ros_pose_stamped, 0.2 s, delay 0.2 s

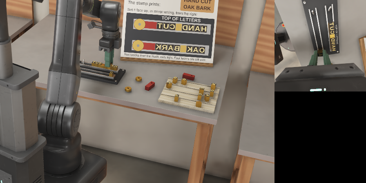R 515 91 928, 0 0 -100, 99 13 0, 17. Camera -920 -749 1800, 77 38 -52, 48 -88 7
pose: {position: {x: 0.5151, y: 0.0906, z: 0.9277}, orientation: {x: 0.660, y: 0.751, z: -0.001, w: 0.001}}
gripper: {position: 0.0173}

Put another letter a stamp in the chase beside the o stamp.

pose: {position: {x: 0.5133, y: 0.0998, z: 0.9148}, orientation: {x: 0.626, y: 0.779, z: -0.002, w: 0.001}}
gripper: {position: 0.0113}
